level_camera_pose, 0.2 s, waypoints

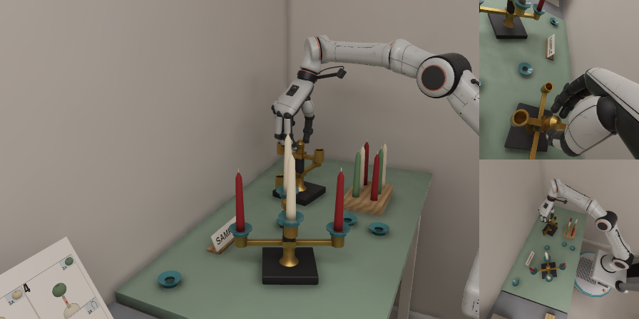R 178 436 1341, 15 98 12, -83 19 -53, 32, tips 22 40 176, 34 93 177, 9 93 178, -14 58 90, -31 57 81. Base. Camera 627, -1 34 94, 100 3 0
R544609585515598512417519447032t500500500i500500500m500500500r500500500l500500500 B500500500

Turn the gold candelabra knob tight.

R544610585514598513430519432032i500499500m500498500r500499504l501499504
